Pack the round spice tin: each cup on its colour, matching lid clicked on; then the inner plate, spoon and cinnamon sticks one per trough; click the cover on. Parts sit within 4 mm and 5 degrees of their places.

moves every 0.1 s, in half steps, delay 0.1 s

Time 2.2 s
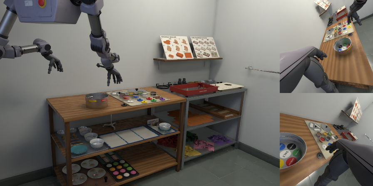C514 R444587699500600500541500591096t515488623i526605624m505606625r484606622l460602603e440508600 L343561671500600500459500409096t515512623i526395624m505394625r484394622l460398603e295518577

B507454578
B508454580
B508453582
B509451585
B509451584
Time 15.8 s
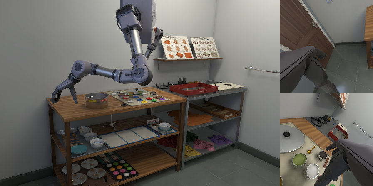C514 R515604800501600502577498564072t515488623i526605625m505544574r489540567l473538560e534488762 L397584558500600500599500485096t515512623i526395624m505394625r484394622l460398603e501542538

R450514515t500509501i499491501
R425520522t500510500i499491500
R411524527t500510500i499491500
R406526527t500505500i500496500
R418532522t500504500i500496500
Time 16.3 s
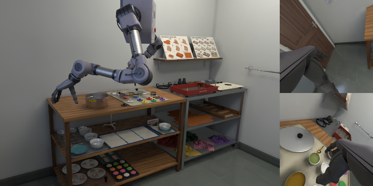C514 R497609805501600501577498564050t515502624i525591626m505544574r489540567l473538560e534508754 L397584558500600500599500485096t515512623i526395624m505394625r484394622l460398603e501542538

R459540511t500507500i500495500r500501499l500500499
R512544495t500501500i500501500l500499500
R561538482i500499500
R588530474t500498500i500500499
R594526473500500500500i500499500
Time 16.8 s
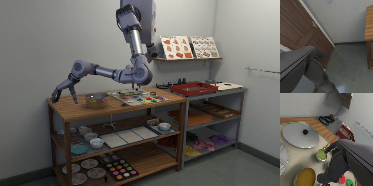C514 R497619805501600501577498564046t515505624i524588626m505544574r489540566l473537560e527525744 L397584558500600500599500485096t515512623i526395624m505394625r484394622l460398603e501542538

R583522476l500501500
R565518482
R544512488
R520504493
R505500499
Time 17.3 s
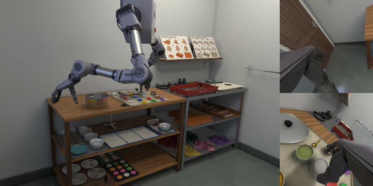C514 R515624800501600501577498564046t515505624i524588626m505544574r489540566l473538560e538520741 L397584558500600500599500485096t515512623i526395624m505394625r484394622l460398603e501542537

hold
hold
R498520499
R498538496t500501500i500499500
R499538493t500505500i500496500
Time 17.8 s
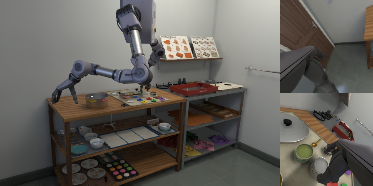C514 R515627800501600501577498564046t515505624i524588626m505544574r489541566l473538560e538522740 L397585558500600500599500485096t515512623i526395624m505394625r484394622l460398603e501542538

R501526498t500508500i499492500
Rt500510500i499490500
R498504499t500502500i500498500
Rt500506500i500494499m500500498r500500499l500500498
Rt500511499i499489498m500500497r500500497
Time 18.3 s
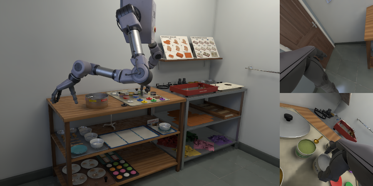C514 R515631799501600501577498564036t515512624i524581626m505544574r489541566l473538560e534528736 L397584558500600500599500485096t515512623i526395624m505394625r484394622l460398603e501542538

R500496500t501513499i499487498m500500497l500500497
R498476499500496500500t502515498i499486498m500500497r500500497
R493452496501490498500t502515498i499485498m500500497r500500497l500500498
R473438482500478500500t502515498m500500497l500500498
R451436465500470500500m500500497r500500497l500500498
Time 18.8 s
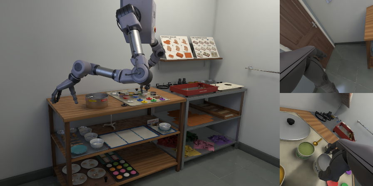C514 R513624798502600502573497568033t514513624i523579625m505544569r489541561l473538556e538523739 L397584558500600500599500485096t515512623i526395624m505394625r484394622l460398603e501542537

R430452449500464500500
R419474440497464501500m500500497r500501497l500501498
R413484434497464501500
R410486435500462500500m500500497r500501498l500501498
R411486438500462500500
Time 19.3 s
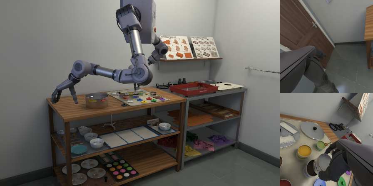C514 R493614783502600502547498588033t514514624i523579625m505544565r488542557l473539553e544518739 L397584558500600500599500485096t515512623i526395624m505394625r484394622l460398603e501542538

R412486436499464502500
R413486439499464502500t503515498m500501499r500501499l500501499
R412486436500464500500
R414486437500464500500
R412484436499462502500
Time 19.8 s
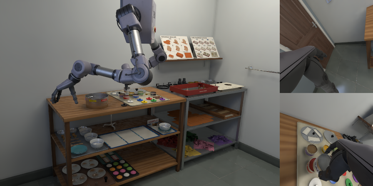C514 R469610766501600502514498599034t515514624i523580625m505545563r488543555l472540551e541532723 L397584558500600500599500485096t515512623i526395624m505394625r484394622l460398603e501542538

R415486440499464502500
R413486439500464500500
R412486436500464500500
R416484438499464502500
R416484438499464502500
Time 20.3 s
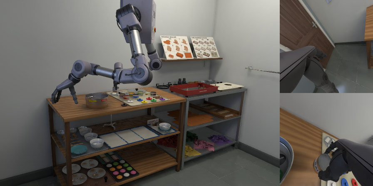C514 R446607749501600502480498598034t515514624i523580625m505545563r488543555l472540551e530545705 L397584558500600500599500485096t515512623i526395624m505394625r484394622l460398603e501542538

R414484437500462500500
R414486437500462500500
R413488439499464502500
R416494441499466502500
R425502446500468500500
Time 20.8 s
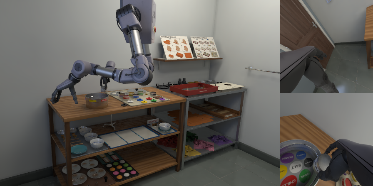C514 R422603732500600502448498585034t515514624i523580625m505545563r488543555l472540551e515552687 L397584558500600500599500485096t515512623i526395624m505394625r484394622l460398603e501542538

R443516458500472500500
R461524471499480502500
R482518487499490502500
hold
hold
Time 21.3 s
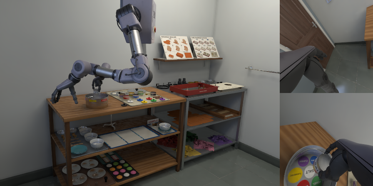C514 R411607723499600502433498574034t515514624i523580625m505545563r488543555l472540551e505554680 L397584558500600500599500485096t515512623i526395624m505394625r484394622l460398603e501542538

hold
R501538498500500500500
R499574497
R499588497
R498586499502500501500
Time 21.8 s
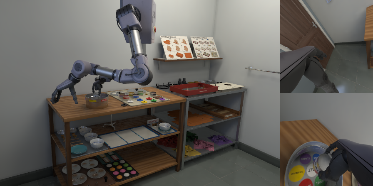C514 R411617723499600502433498574034t515514624i523580625m505545563r488543555l472540551e505554681 L397584558500600500599500485096t515512623i526395624m505394625r484394622l460398603e501542538

R500568500
R503546499500500500500t502511499i499489499
R500526500t501504500i500496500
R500514500t500499500i500501500
R500506500
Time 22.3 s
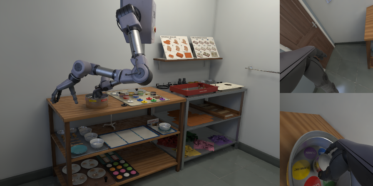C514 R411631723499600502433498574035t515513624i524580626m505545563r488543555l472540551e501554683 L397584558500600500599500485096t515512623i526395624m505394625r484394622l460398603e501542538

Rt500499500
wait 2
Rt500498500i500502500
Ri500503500
R500498500
R500494500i500501500m500499505r500498505l500499504
R500476500m500499506r500499505l501498505
R502454501501502498500i500499500m500500506r500500506l501498506
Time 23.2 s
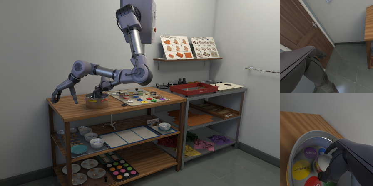C514 R411631723499600502433498574040t515510624i524584626m505544564r488542557l472540552e501554683 L397584558500600500599500485096t515512623i526395624m505394625r484394622l460398603e501542538

R510430506504508498500m500500506r500499505l500499504
R520416514505512496500t500498500i500502500m500500505r500499505l500500503
R546434533506514494500t500496500i500504500r500499503
R568462550507514492500t500496500m500500502l500500501
R584488559507516492500i500502500
